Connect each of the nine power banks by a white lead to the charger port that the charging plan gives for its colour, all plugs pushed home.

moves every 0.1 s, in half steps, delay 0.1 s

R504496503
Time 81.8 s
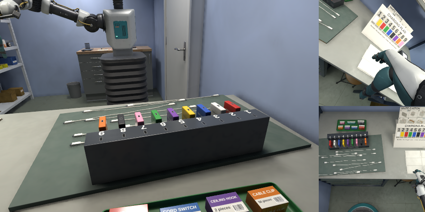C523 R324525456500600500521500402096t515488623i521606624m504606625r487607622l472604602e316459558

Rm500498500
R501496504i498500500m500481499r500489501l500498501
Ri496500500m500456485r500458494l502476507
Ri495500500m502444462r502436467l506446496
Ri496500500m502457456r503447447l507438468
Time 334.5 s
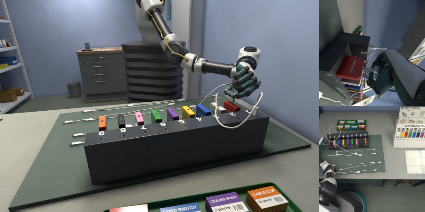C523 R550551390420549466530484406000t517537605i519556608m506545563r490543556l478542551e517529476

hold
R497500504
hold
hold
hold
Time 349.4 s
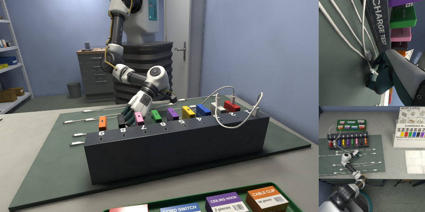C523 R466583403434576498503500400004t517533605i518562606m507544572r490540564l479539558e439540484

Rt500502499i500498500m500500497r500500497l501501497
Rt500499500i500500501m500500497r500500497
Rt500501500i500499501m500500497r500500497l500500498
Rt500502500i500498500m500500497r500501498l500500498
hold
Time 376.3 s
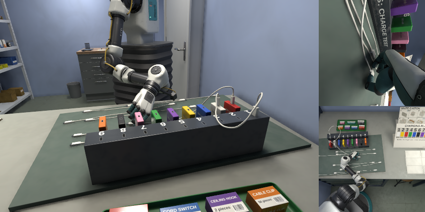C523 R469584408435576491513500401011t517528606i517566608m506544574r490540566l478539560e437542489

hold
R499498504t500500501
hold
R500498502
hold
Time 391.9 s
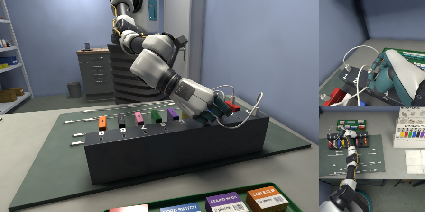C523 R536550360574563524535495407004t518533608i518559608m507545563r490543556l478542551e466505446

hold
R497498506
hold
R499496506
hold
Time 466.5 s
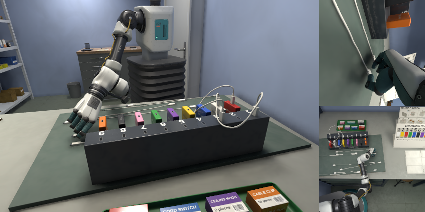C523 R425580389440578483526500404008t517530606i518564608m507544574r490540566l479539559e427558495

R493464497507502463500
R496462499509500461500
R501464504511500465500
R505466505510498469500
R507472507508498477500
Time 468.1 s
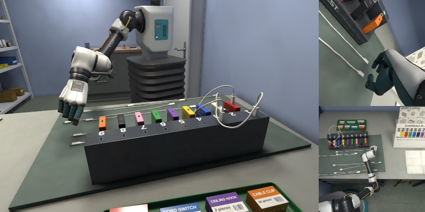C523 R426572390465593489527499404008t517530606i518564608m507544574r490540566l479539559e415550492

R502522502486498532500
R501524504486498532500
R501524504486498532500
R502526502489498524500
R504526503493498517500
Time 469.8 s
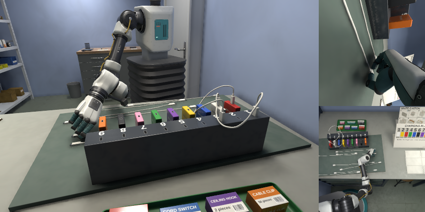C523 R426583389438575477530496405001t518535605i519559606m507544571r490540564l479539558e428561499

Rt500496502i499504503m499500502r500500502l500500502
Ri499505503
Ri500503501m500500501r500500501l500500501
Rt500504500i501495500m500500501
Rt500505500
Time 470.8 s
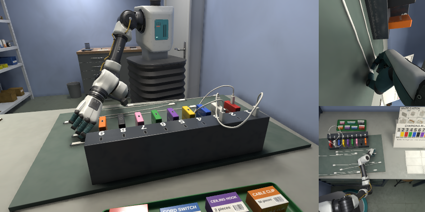C523 R426583389438575477530496405001t518534606i518558608m506543574r490540566l478539559e428561499

Rm500500497r500500497l501501497
Rt500507497i501493497m500500497r500500497
Rm500500497r500500497l500500498
Rt501508497m500500497r500500497l500500498
Rm500500497r500500497l500500498
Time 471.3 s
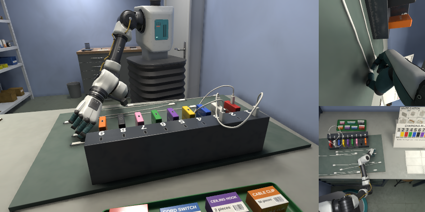C523 R426583389438575477530496405001t518534606i518557608m506544568r490540561l479540555e428561499

hold
Ri502492496m500500497r500501497l500501498
hold
R502496502
R502492502m500501498r499501499l500501498
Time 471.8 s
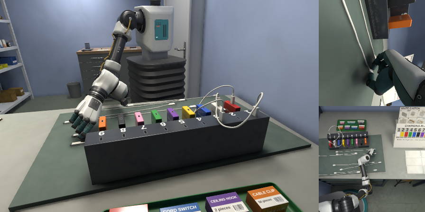C523 R426583389438575477530496405001t518535606i520557608m506544565r490541557l478541553e428561499

R502488502
R502482502
R502480502m500501499r500502499
R502484502
hold
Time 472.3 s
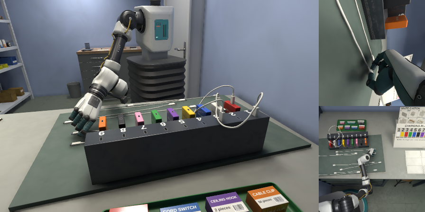C523 R426580389438575477530496405001t518535606i520557608m506545563r490543556l478542551e427560498

hold
hold
Rt502513492i502487492m500499501r500499501l500500501
Rt503521486i503481486
Rt503523484i505479484m500500501
Rt503524483i505478484r500501499l501500500
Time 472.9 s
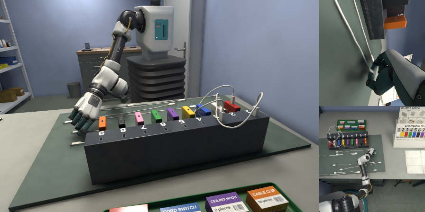C523 R426580389438575477530496405001t518535607i518557608m506544563r490542557l478542552e427560498

hold
Rm500500499
Rl500500499
R500500502
R500506502
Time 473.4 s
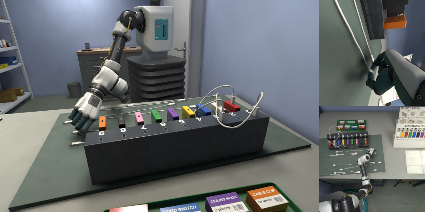C523 R426580389438575477530496405001t519535607i519557608m506545563r490543556l478542551e427560498

R500510502
R502510502
R502506502t501514492i502488493
R502502502t500499500i500499500
Rt500498500i500502500
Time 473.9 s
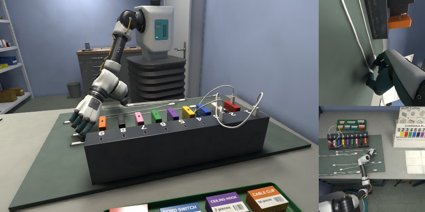C523 R426583389438575477530496405001t518535607i519557609m506545562r490543556l478542551e428561499

Rt500495500i499504500
Ri499504500
hold
Rt501498501
hold
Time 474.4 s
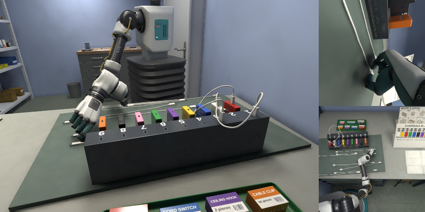C523 R426583389438575477530496405008t518530607i518561609m506545562r490543556l478542551e428561499

hold
Rt501498500
hold
hold
hold
hold
R500498502
hold
Rt500500501
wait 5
Rt499505500i501494499m500499512r500497510l501497509
hold
Rt499505500i501494500
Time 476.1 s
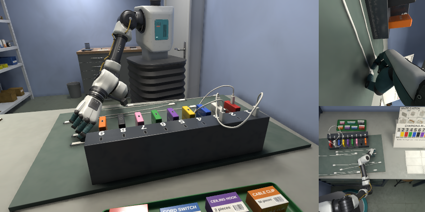C523 R425583389438575477530496405003t518532607i518558608m506543571r490540563l479539557e428561499

Rt500501500i500499500
Rt500501498i500497498m500500499
Rt501504497i501494496m500500497r500500497l500500498
Ri501495496l501500497
Rt500502499i500497498m500500497
Rm500500497r500500497l501501497
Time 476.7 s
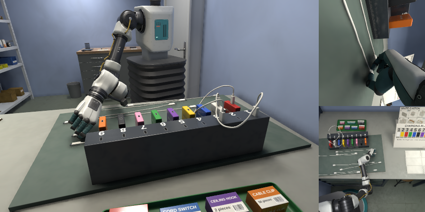C523 R425583389438575477530496405001t518534606i519557608m506544571r490540563l479539557e428561499

Rt500501499m500500497
Rm500500497r500500497l500500498
Rm500500497r500501498l500501498
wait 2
R502492502m500501499r499501499l500501499
R502488502
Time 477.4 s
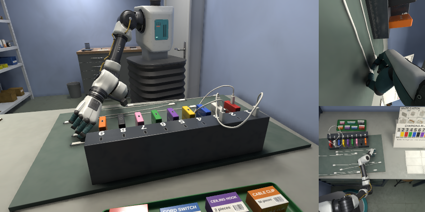C523 R425583389438575477530496405002t518534606i518557608m506544566r490541559l479541553e428561499

R502482502
R502480502
R502484502
hold
hold
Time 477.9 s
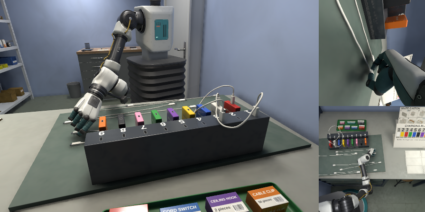C523 R426581389438575477530496405002t518534606i518557608m506545565r490542559l478541553e427560498

Rt500502499i501496498
Rt500506497i501493496
Rt501509495i502490494m500500499r500501499
Rm500500498r500501498l500500499
Rt501510495i503488494
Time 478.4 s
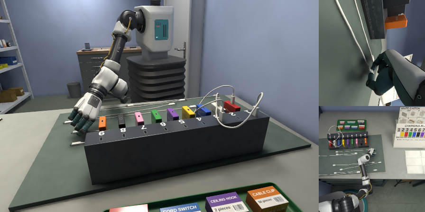C523 R425581389438575477530496405002t518534606i518557608m506545565r490542558l478541553e427560498

Rr500501498l500500498
Rm500500499
R500500502
R500506500
R500510502
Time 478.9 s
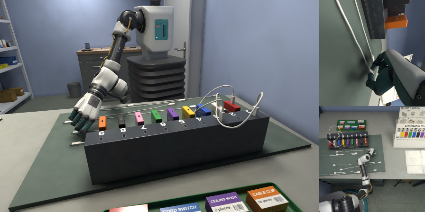C523 R425581389438575477530496405002t518534607i519556608m506545563r490543556l478541551e427560498

R502510502
R502506502t500506497i501494497
Rt500500499i500499500
Rt500498500i500502500
Rt501495501i500504500
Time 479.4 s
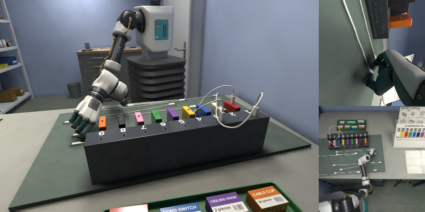C523 R425583389438575477530496405003t518533606i519557609m506545563r490543556l478541551e428561499

hold
Rt501497500
Rt500498500
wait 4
R502494502
hold
Ri499501499m500500501
Rt500502500i499502499m500499505r500500503l501498503
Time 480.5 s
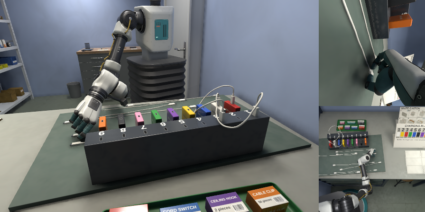C523 R425583389438575477530496405009t518529606i519560609m506545563r490543556l478541551e428561498

Rm500500506r500498506l501498505
Rt500503500m500500506r500498504l500499504
Rm500500506r500498506l500499506
Rt499501500m500499504r500499505
Rm500499504
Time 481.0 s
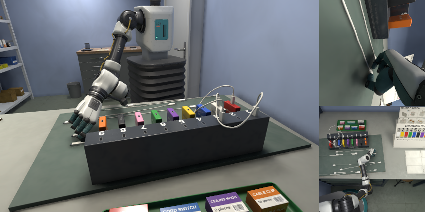C523 R425583389438575477530496405006t518532607i518562608m507544571r490541563l478539557e428560498

R500498502m500500502
hold
hold
hold
hold
Rt500505500i500495500
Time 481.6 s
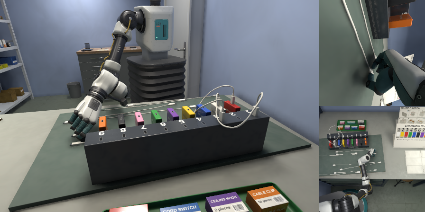C523 R425583389438575477530496405006t517532607i518562608m507544574r490540565l478539559e428560498

hold
R502496502
Rt500498499i500499499
Rt501501498i501497498m500500499
Rt501504497i501494497m500500497r500500497l501501498
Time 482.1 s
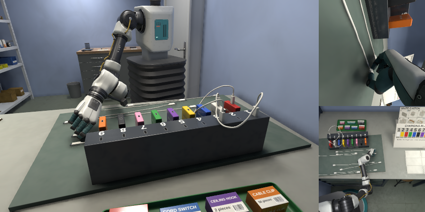C523 R425583389438575477530496405002t517534606i518559607m507544574r490540565l478539559e428560499

Rt501507497i501493497l501501497
Rm500500497r500500497
Rt500508496i501493497m500500497r500500497l501501498
Rm500500497l501500498
Rt501508496m500500497r500500497l500500498
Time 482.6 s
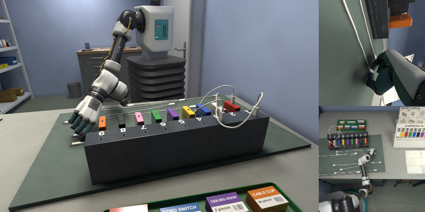C523 R425583389438575477530496405001t517535606i518558608m507544569r490541561l479540555e428560499

Rm500500497r500500497l500500498
hold
Rm500500497r500501497l500501498
hold
hold
R502492502m500501498r500501499l500501499
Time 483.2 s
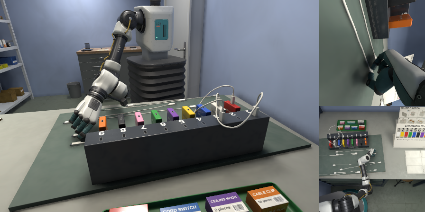C523 R425583389438575477530496405001t517535606i518558608m507544564r490541557l478541552e428560499

R502488502
R502482502
R502480502r499501499l500500499
R502482502
R500490502
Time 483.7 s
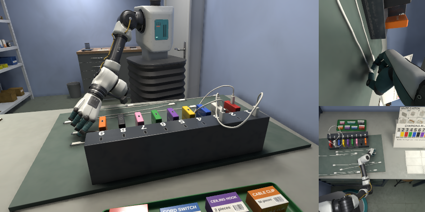C523 R425580389438575477530496405001t518535606i518558608m507545563r490543556l478542551e427560498

hold
hold
hold
Rt502514493i503487493m500500501r500500501l501500501
Rt503521487i504481487
R502496502t503523484i505479485
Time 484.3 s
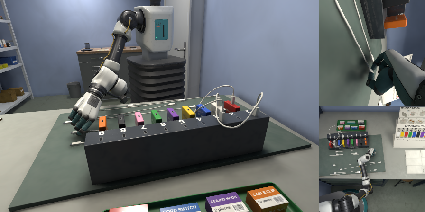C523 R425580389438575477530496405001t518535607i518558608m507545563r490543557l478541551e427560498

Rt503524483i505478484
Rm500500499r500501499l500500499
hold
hold
R504474501500500498500
